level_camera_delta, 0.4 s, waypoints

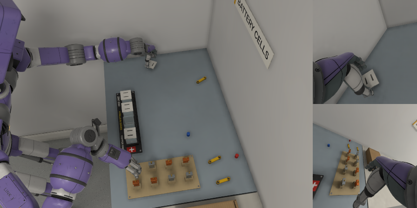R -159 1001 434, 0 100 0, 96 0 -29, 96, tips 15 -12 123, 21 106 124, 4 106 125, -13 107 122. L -75 1142 1100, 0 100 0, -38 0 -92, 66, tips 15 -6 125, 24 -87 126, 6 -87 125, -10 -40 66. Base. Camera 1179, -3 82 58, 100 4 0

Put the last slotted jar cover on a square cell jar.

R500500500 L501522500500501500501t500500500i500500500m500500500r500500500
